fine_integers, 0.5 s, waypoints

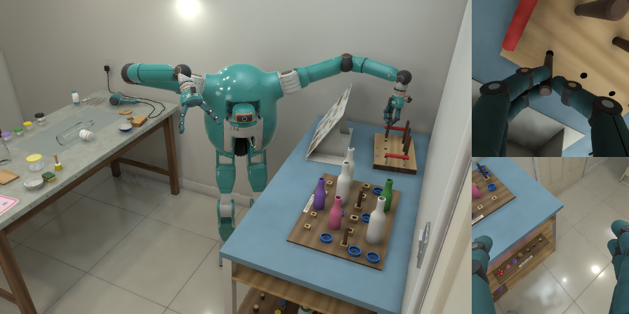R 532 -201 348, 72 27 -65, 35 -94 0, 126, tips 0 -75 146, 12 74 147, -12 74 147. L 161 738 140, -2 -7 -100, 99 15 -3, 3, tips 0 9 145, 12 -8 147, -12 -13 146. Base. Camera 1930 -146 1037, -86 5 -51, 7 100 -1
53229,-20057,34841,-26777,-4898,-12442,12610,0,-7496,14555,1152,7370,14671,-1151,7371,14671,16107,73759,14006,20207,23591,-1024,272,0,932,14548,1152,-820,14674,-1152,-1280,14597,0,0,0

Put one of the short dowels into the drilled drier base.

53210,-20057,34884,-26741,-4933,-12441,12610,0,-7488,14559,1151,7361,14675,-1151,7361,14675,16218,73698,13244,20199,23579,-1007,0,0,598,14338,1152,-715,14564,-1152,-764,14447,7,-17,-2
